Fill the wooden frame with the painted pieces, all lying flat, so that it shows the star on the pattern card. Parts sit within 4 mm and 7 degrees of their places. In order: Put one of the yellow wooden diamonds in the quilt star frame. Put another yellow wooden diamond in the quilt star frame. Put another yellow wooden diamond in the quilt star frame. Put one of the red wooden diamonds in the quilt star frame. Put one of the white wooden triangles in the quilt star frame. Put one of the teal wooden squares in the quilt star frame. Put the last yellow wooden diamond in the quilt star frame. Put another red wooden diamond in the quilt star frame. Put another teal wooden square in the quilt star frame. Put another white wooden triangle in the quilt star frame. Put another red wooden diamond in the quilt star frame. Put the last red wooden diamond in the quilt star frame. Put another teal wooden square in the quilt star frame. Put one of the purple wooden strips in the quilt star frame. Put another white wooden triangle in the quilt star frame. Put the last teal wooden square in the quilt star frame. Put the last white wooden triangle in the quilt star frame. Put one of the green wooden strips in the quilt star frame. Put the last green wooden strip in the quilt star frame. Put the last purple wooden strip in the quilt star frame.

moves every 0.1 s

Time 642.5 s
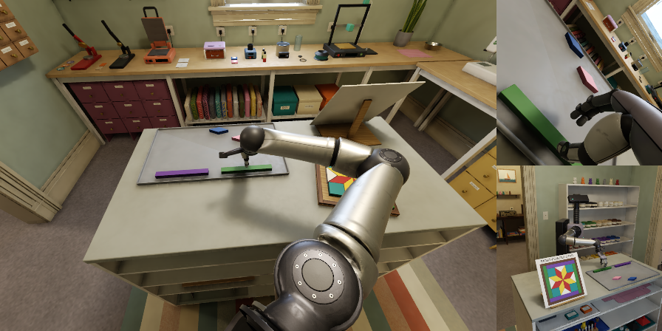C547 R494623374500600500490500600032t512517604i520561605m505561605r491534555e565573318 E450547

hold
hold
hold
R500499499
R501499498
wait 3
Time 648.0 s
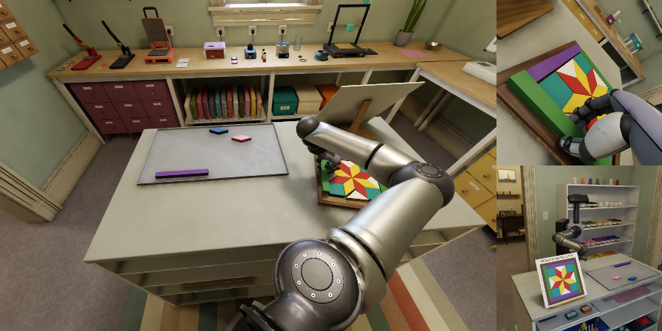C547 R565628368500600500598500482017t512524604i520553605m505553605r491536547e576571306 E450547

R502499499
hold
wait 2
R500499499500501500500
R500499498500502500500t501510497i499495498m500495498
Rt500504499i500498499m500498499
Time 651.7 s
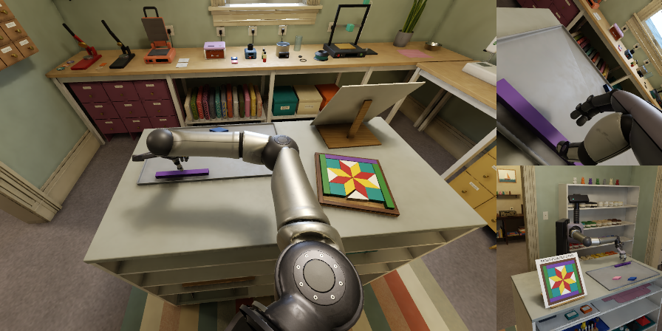C547 R439621368500600500496500600032t513517604i520561605m505562605r491534555e515579336 E450547

hold
hold
R500500499500500500500
hold
hold
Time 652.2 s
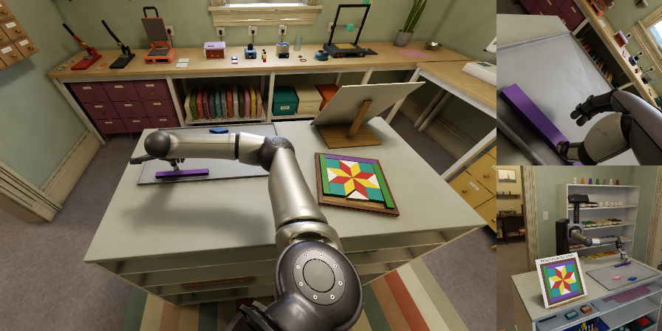C547 R435623368500600500490500600032t513517604i520561605m505562605r491534555e513579336 E450547

R501505499
R501512499
R502518499
R501521499t500503500i500497500m500497500
R500518498t500505500i500498500
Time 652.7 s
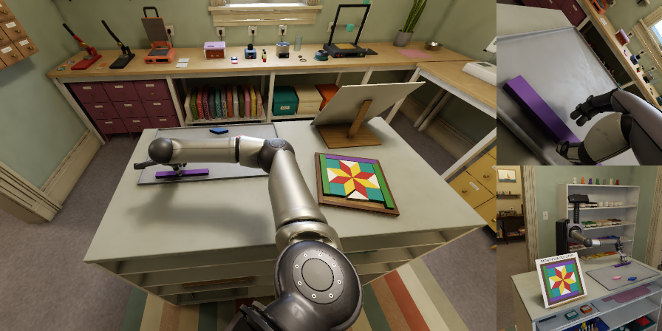C547 R436629368500600500490500600030t513518604i520560605m505560605r491534555e514581335 E450547

R500514498t500503500i500497500m500497500
R500507498t500504500i500496500m500495500
R500503499t500504500i500496500m500495500
Ri500496500m500495500
Rt500504500i500495500m500495500
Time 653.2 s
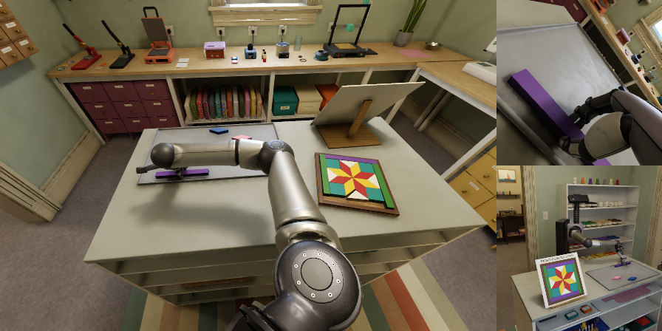C547 R435632368500600500490500600020t513523605i520555605m505555606r491534555e514582335 E450547

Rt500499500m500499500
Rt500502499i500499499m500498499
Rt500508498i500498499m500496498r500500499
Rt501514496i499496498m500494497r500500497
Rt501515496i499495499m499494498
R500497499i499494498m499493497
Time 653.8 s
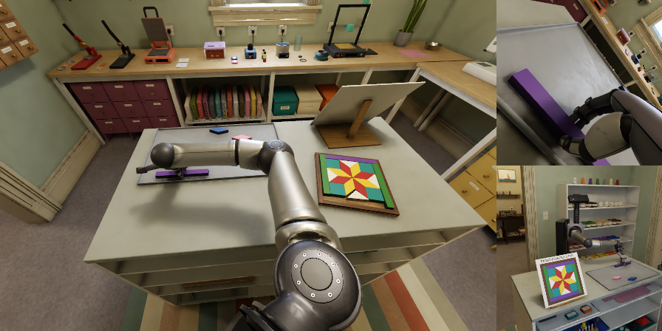C547 R435632368500600500490500600017t513524604i519554605m505554605r492534552e514582335 E450547

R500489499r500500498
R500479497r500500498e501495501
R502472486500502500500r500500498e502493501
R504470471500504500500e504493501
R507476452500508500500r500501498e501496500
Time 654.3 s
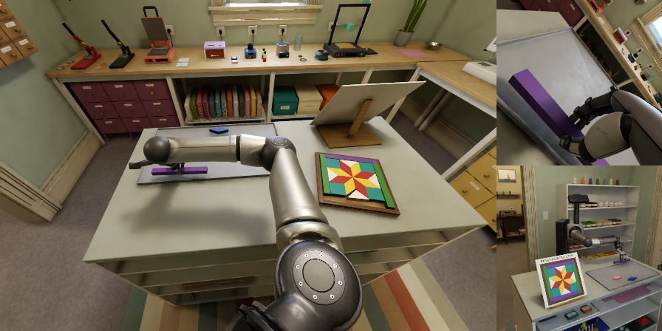C547 R436623362500600500493500600017t513524604i519554605m505553605r492534550e514579335 E450547

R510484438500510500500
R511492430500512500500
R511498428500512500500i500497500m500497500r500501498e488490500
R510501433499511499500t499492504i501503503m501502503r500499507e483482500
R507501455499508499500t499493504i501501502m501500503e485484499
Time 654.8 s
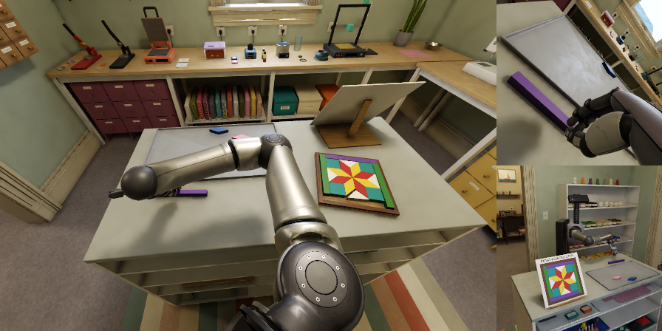C547 R441621334499600500509500600003t513533603i519549605m505547604r492534551e511577336 E450547

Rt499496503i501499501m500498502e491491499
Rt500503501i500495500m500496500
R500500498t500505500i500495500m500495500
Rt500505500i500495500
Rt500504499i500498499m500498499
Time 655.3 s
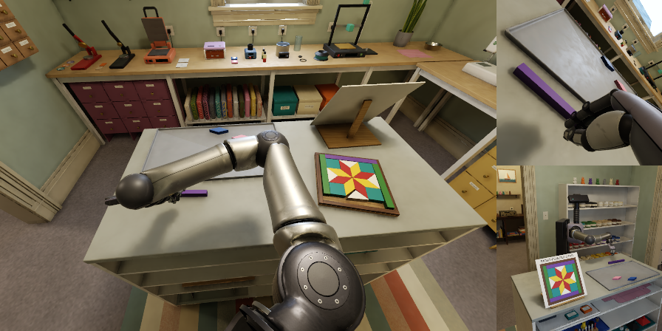C547 R442621331500600499512501599000t513534605i520545606m505543606r492534556e509575335 E450547

R499498501t501509497i499496499m499496498r500500498
R498496511t501514494i498493497m499493496
R497495523501500500500t501509497i499495499m500495498r500500497
R494495537t500503499i500498499m500498499
R493498548r500500498
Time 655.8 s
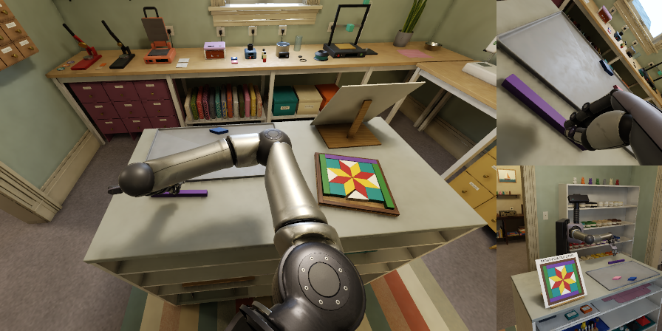C547 R440620338500600500512500599000t513537604i520543605m505542605r492534553e511574336 E450547

R492503553r500500498
R492510551r500501498
R494516538
R496517524
R498512511
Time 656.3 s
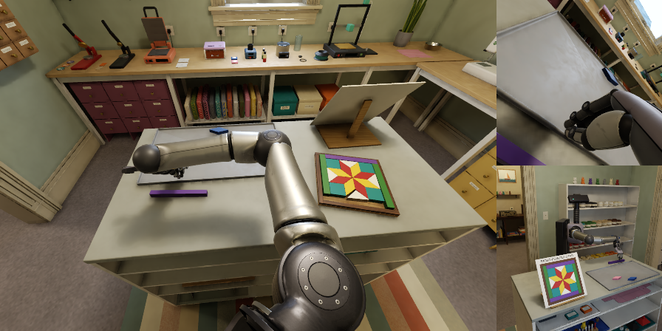C547 R437625358500600500512500599000t513536604i520543605m505542605r492535550e511574335 E450547

hold
R500501500
hold
hold
R500505498
R500511497
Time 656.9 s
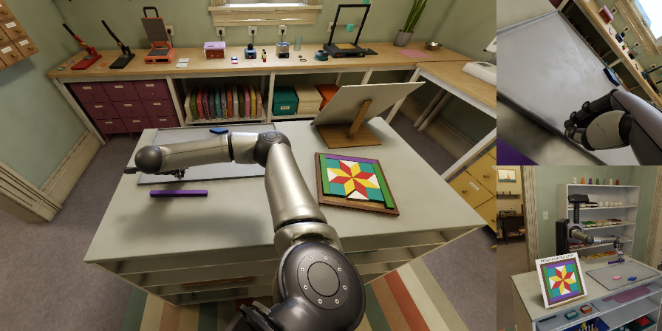C547 R437626358500600500512500599000t513536604i520543605m505542605r492535550e511575336 E450547

R500515494
R501514492
R501511488
R501507486e496491500
R500503485
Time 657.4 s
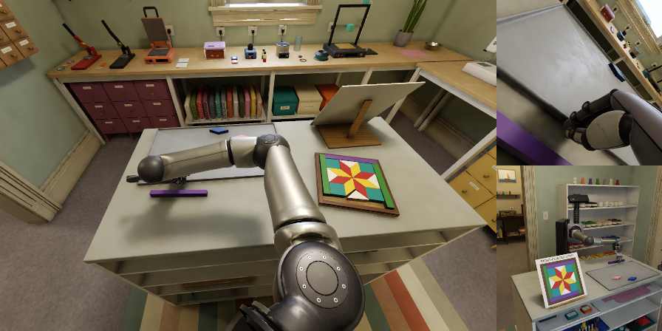C547 R438632355500600500512500599000t513536604i520543605m505542605r492535550e510576335 E450547

R500500485
R500499484
R500497484
R500496484
R500495485
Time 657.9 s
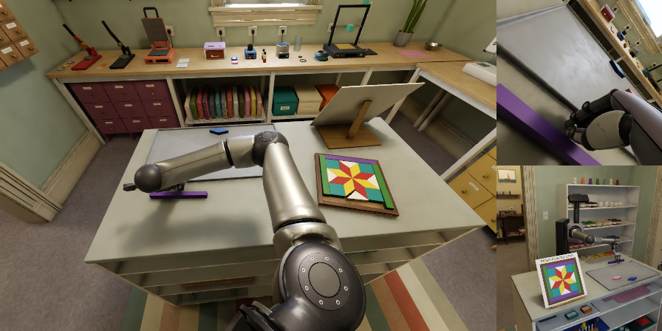C547 R438633349500600500512500599000t513536604i520543605m505542605r492535550e509575335 E450547

R500494485
R500493486
R500491490
R500489494
R500486497
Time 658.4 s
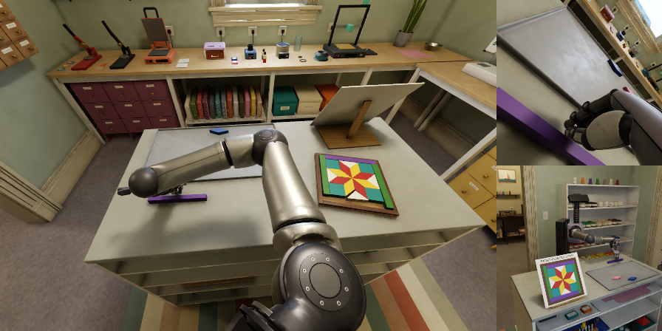C547 R438630344500600500512500599000t513536604i520543605m505542605r492535550e509573335 E450547

R500485498
hold
R500494499
R500498499
hold
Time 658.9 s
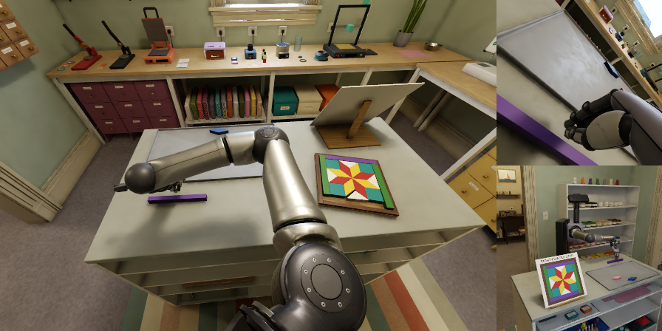C547 R438626344500600500512500599000t513536604i520543605m505542605r492535550e509572335 E450547

hold
R500498491
R500496481500500499500
R501496470
R501498464
R501502465e490493498
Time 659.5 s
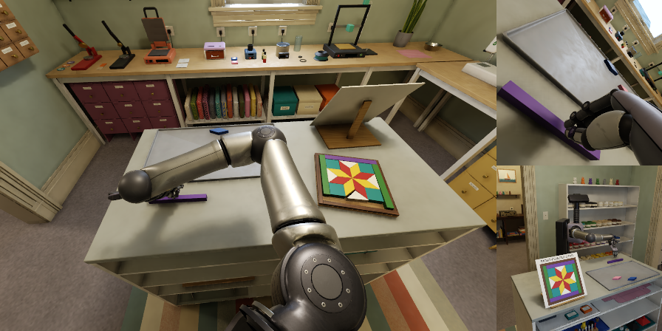C547 R438625338500600500512500599000t513536604i520543605m505542605r492535550e507571335 E450547

R501505471e489489497
R501504482
hold
hold
hold
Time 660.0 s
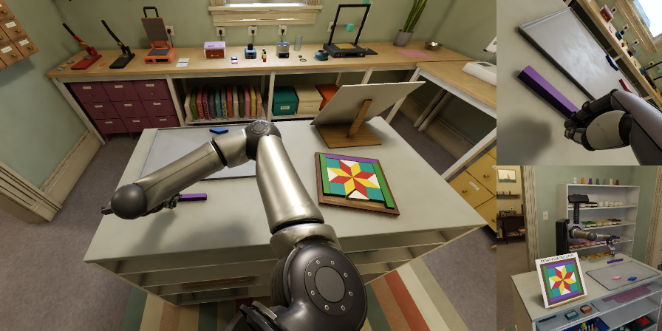C547 R439626329501600500512500599000t513536604i520543605m505542605r492535550e504567334 E450547

R500505500
R500511501
R499514504
R499512507500500501500
R499509509
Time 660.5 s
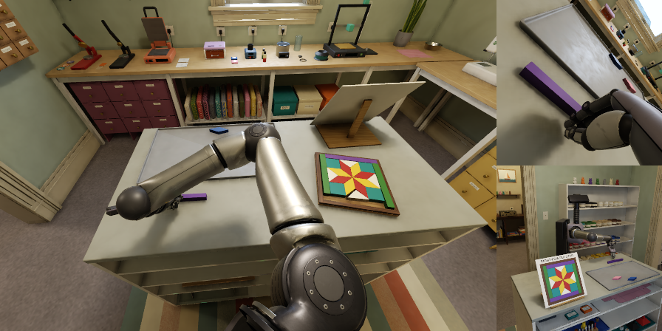C547 R438630331500600500512500599000t513536604i520543605m505542605r492535550e504569334 E450547

R500506511
R499503513
R499501513
R499499513
R499497513
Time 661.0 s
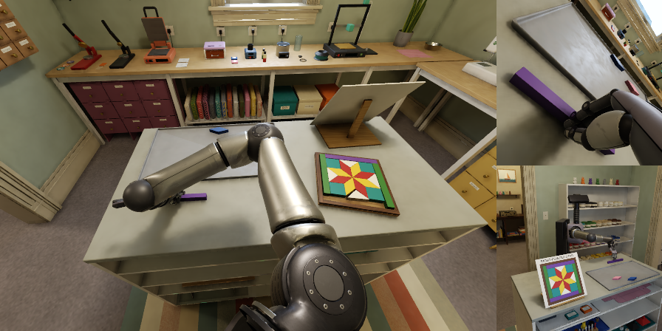C547 R438631336500600500512500599000t513536604i520543605m505542605r492535550e506569335 E450547

R499496513
R499495513
R499495513
R499494512
R499491508
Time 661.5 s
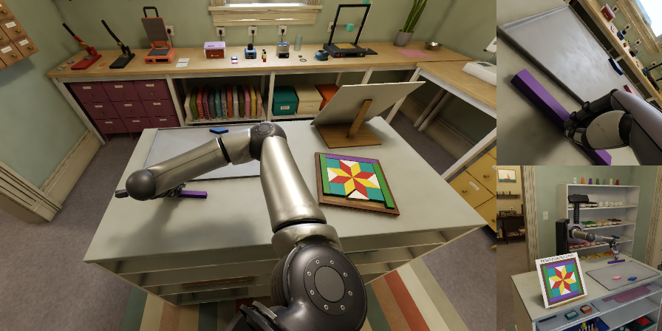C547 R438630342500600500512500599000t513536604i520543605m505542605r492535550e507569335 E450547

R500488504
R500485501500500500500
R500485499
R500489499
hold
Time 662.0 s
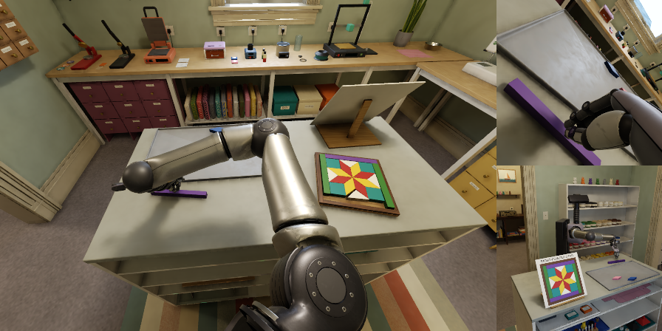C547 R438624343500600500512500599000t513536604i520543605m505542605r492535550e508566335 E450547

hold
hold
R500498507
R500496516
R501497528
R502499534
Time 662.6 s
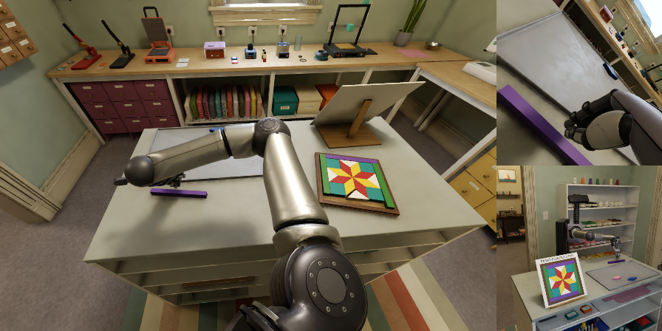C547 R438624348500600500512500599000t513536604i520543605m505542605r492535550e509566335 E450547

R502504533
R502507526e502506501
R501507514e501507501
R500503506
hold
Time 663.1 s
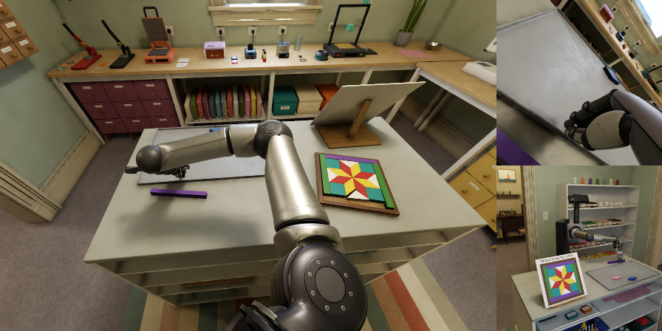C547 R438626358500600499512501599000t513536604i520543605m505542605r492535550e510568335 E450547

R500499499
hold
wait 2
R500505498
R500511496
R500515494
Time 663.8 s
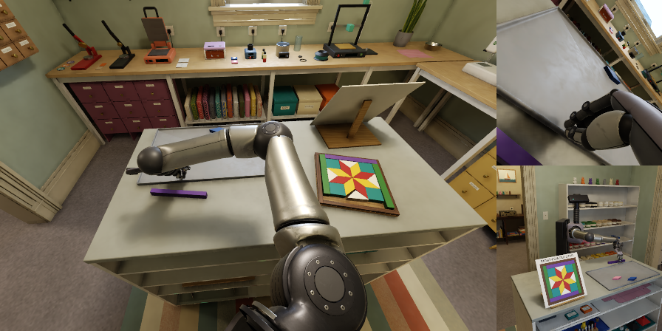C547 R438628358500600500512500599000t513536604i520543605m505542605r492535550e510569335 E450547

R499513492
R499510489
R499507486
R499504484
R499501484
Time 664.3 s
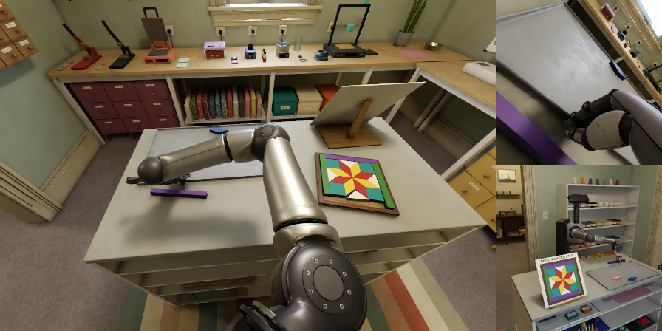C547 R438633354500600500512500599000t513536604i520543605m505542605r492535550e509570335 E450547

R499499485
R499497485
R499496485
R499495484
R499494485
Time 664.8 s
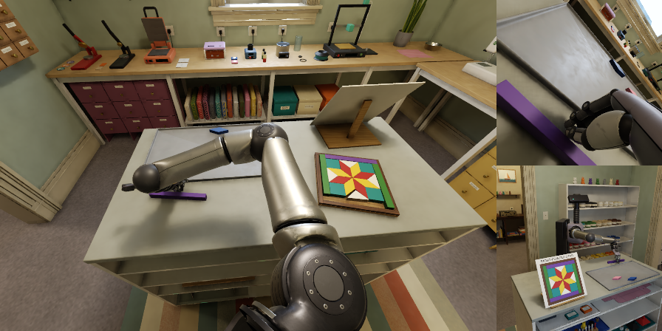C547 R438632348500600500512500599000t513536604i520543605m505542605r492535550e508570335 E450547

R499493486
R499491490
R499489493
R500486496
R500485498
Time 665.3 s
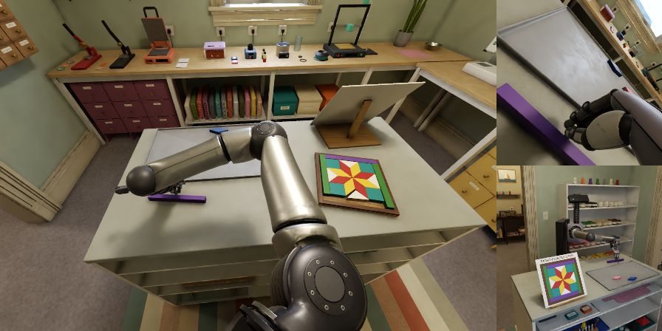C547 R437629344500600500512500599000t513536604i520543605m505542605r492535550e508568335 E450547

R500489499
hold
hold
hold
R500498509
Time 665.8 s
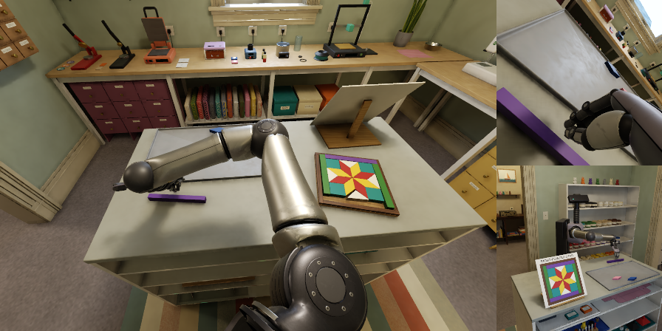C547 R437625344500600500512500599000t513536604i520543605m505542605r492535550e508567335 E450547

R501497518501500499500e505503501
R501499526
R501502525
R501503517
hold
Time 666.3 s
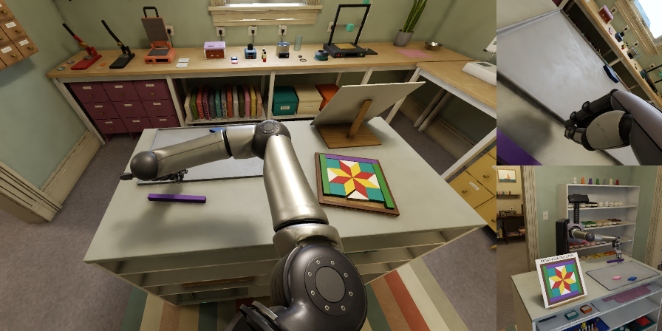C547 R438626353501600500512500599000t513536604i520543605m505542605r492535550e509568335 E450547

hold
hold
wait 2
R500505498500500501500
R500510496
R500513494
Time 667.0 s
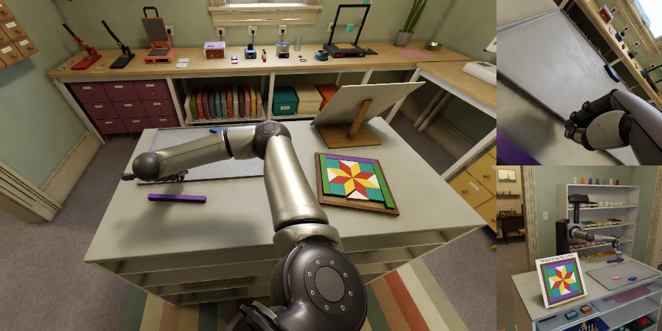C547 R438628353500600500512500599000t513536604i520543605m505542605r492535550e510569335 E450547

R499511492
R499509489
R499506486
R499504485
R499501484
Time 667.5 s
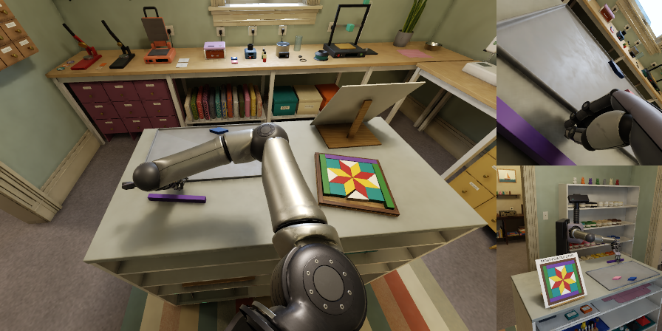C547 R438631350500600500512500599000t513536604i520543605m505542605r492535550e508570335 E450547

R499499484
R499497484
R499496485
R499495485
R500494485
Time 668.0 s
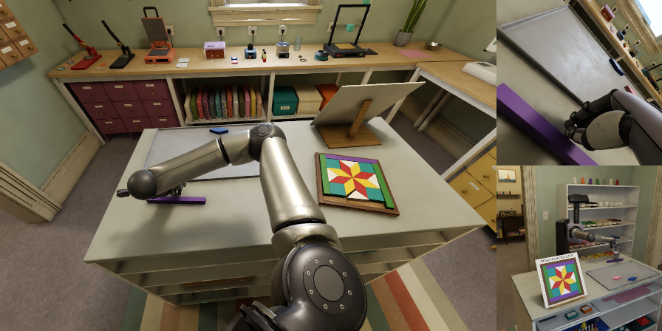C547 R437631343500600500512500599000t513536604i520543605m505542605r492535550e507569335 E450547

R500493486
R500491489
R499489494
R499486497
R499485498
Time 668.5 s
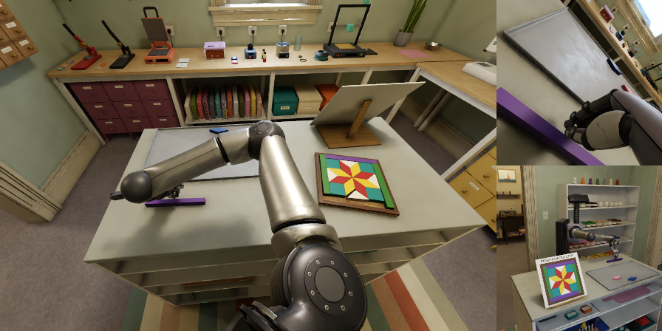C547 R437627339500600500512500599000t513536604i520543605m505542605r492535550e506568335 E450547

R500489498
hold
hold
hold
R500497492
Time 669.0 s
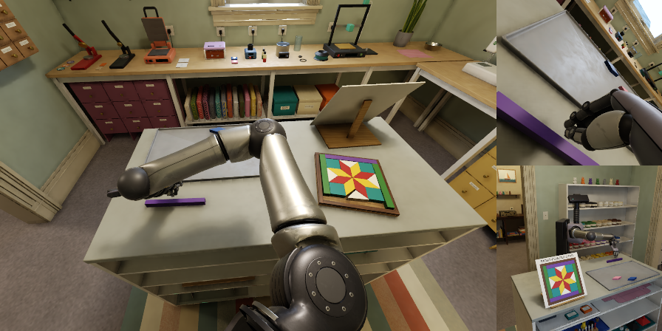C547 R437624339500600500512500599000t513536604i520543605m505542605r492535550e506566334 E450547

R501496483
R501497471e493502499
R501500465e490498498
R501504467e488495497
R501507474e489494497
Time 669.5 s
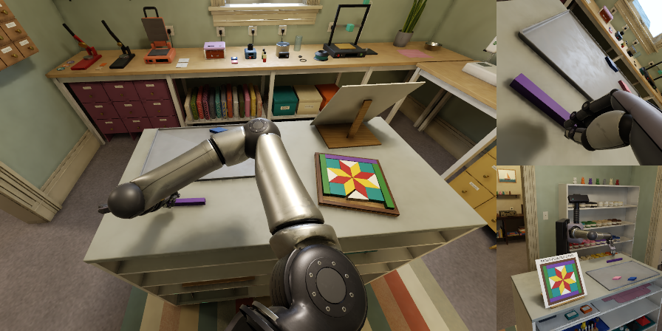C547 R438625327500600500512500599000t513536604i520543605m505542605r492535550e503566334 E450547

R501506484
hold
hold
hold
R499505500
R499511501
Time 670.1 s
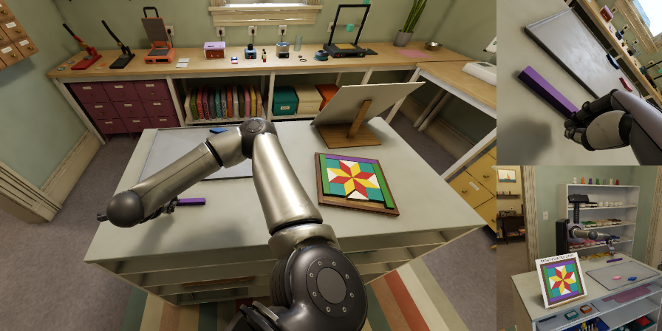C547 R438626325500600500512500599000t513536604i520543605m505542605r492535550e501565333 E450547

R499513504
R499511506
R499508509500500500500
R500507511
R500504513
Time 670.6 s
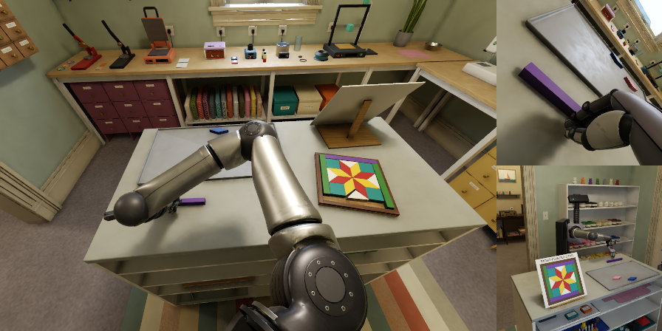C547 R438631328500600500512500599000t513536604i520543605m505542605r492535550e502567334 E450547

R499501513
R499498513
R499497513
R499496513
R499495514
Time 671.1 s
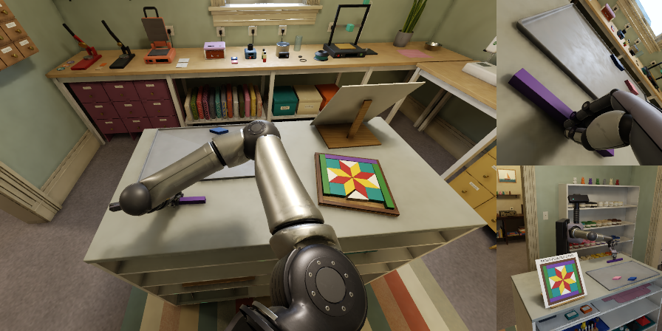C547 R437631334500600500512500599000t513536604i520543605m505542605r492535550e504567334 E450547

R499494513
R500493512
R500491508
R500489504
R499486500
